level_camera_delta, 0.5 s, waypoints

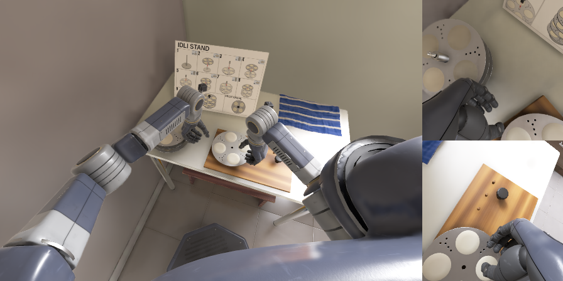R 139 631 352, -47 84 29, 77 54 -32, 26, tips 15 26 125, 21 68 126, 4 67 125, -12 68 122, -27 70 109. L -36 632 423, 53 84 -13, 77 -54 -33, 27, tips 15 -26 125, 21 -67 126, 4 -68 126, -13 -68 121, -28 -70 109. Base. Camera 710, 0 85 53, 100 0 0

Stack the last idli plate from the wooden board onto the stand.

R500500500500500500501t500500500i500501500m500500500r500501500l499500500 L500500500500498500499t500500500i500500500m500501499r500501501l500500500 B511477469
